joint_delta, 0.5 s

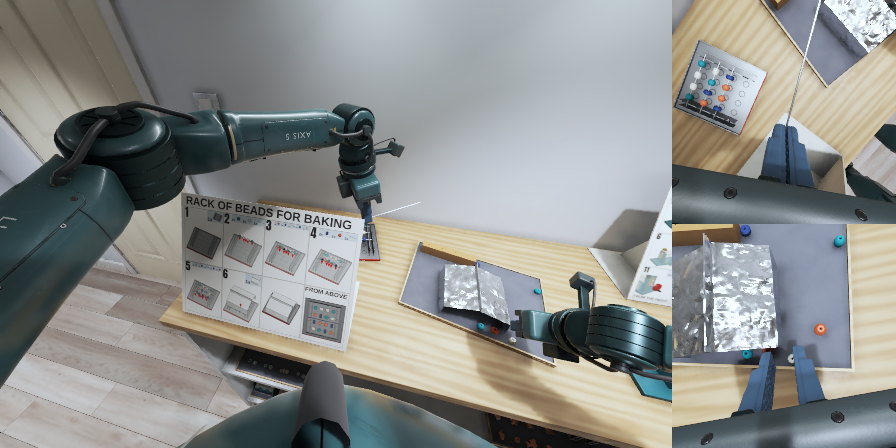R joints 77 97 -114 133 -148 52 76, 335 -403 80, 47 -14 -87, -27 -96 1, 20. L joints 100 -2 -103 59 -70 73 -23, 534 -90 227, 4 -21 -98, -99 -16 0, 1. Torso joints 485. Base. Camera 114 -3 571, 76 -3 -65, -4 -100 0

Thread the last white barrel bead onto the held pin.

R488525540443690404150500 L502500501499501502500499 T498 B500500500
